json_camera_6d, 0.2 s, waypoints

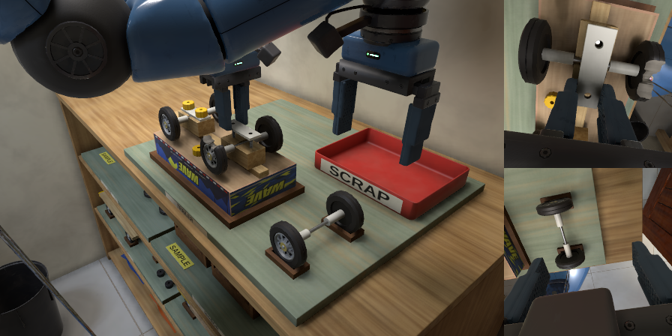R 154 -39 486, 3 85 52, 60 40 -69, 94. L -34 -88 699, 3 86 52, -80 33 -50, 25. Base. Camera 1248, -3 -86 -52
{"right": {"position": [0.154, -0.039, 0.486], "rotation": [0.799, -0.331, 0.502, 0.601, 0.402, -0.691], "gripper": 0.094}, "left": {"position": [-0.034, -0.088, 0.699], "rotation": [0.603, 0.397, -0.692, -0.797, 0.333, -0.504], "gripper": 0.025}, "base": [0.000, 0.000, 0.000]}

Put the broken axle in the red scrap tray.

{"right": {"position": [0.126, -0.044, 0.507], "rotation": [0.793, -0.335, 0.509, 0.608, 0.399, -0.686], "gripper": 0.091}, "left": {"position": [-0.036, -0.111, 0.698], "rotation": [0.603, 0.397, -0.692, -0.797, 0.333, -0.504], "gripper": 0.000}, "base": [0.000, 0.000, 0.000]}
